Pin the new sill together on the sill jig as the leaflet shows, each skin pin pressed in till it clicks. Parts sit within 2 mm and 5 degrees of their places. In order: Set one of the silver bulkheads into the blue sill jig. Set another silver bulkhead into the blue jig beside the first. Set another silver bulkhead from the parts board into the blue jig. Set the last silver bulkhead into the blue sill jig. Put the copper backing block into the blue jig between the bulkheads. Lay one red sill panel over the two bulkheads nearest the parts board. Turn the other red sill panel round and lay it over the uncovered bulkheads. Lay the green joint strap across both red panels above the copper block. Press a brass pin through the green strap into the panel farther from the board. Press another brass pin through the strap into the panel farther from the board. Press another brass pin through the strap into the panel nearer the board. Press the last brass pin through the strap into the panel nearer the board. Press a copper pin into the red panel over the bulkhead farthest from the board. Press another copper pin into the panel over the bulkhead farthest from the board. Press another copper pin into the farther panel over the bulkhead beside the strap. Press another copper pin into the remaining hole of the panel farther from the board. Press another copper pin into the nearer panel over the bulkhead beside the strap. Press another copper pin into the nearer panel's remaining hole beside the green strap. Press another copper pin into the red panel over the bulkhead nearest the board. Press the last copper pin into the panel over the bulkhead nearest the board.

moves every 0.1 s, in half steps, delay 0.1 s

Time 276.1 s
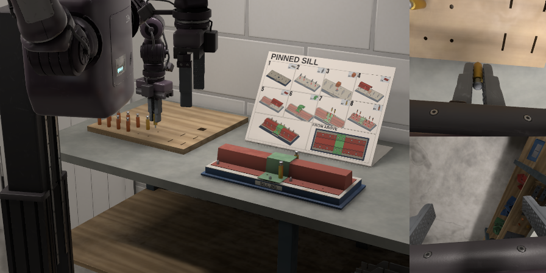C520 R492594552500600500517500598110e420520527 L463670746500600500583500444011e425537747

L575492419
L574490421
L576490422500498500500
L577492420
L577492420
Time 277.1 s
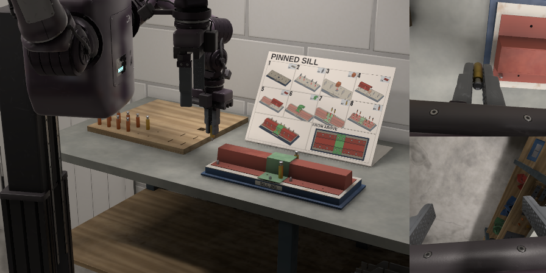C520 R492594552500600500517500598110e420520527 L506666704499600500583500445011e464579759

L523496470e545526485
L522496471e545506485
L528494471e548500482
L535494463e556498476
L554494444e581496457
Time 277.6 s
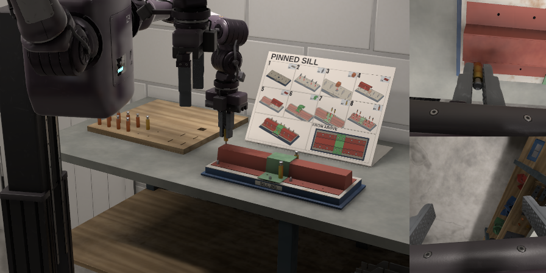C520 R492594552500600500518500598110e420520527 L514665695499600500584500445011e477582754

L570494426e598498439
L575500417e600486427
L570512422e588478424
L559522435e569478430
L543530453e548490444
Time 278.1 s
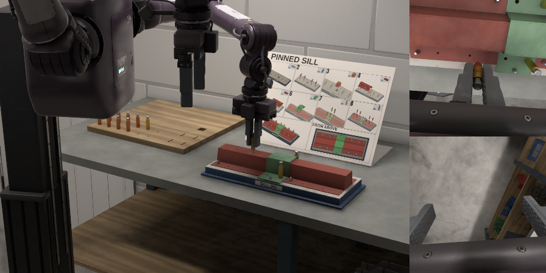C520 R493594552500600500518500598110e420520527 L533666676499600500584501445011e502578736

L526534473e529500463
L511532487
L503522497
L500514500
L498506499
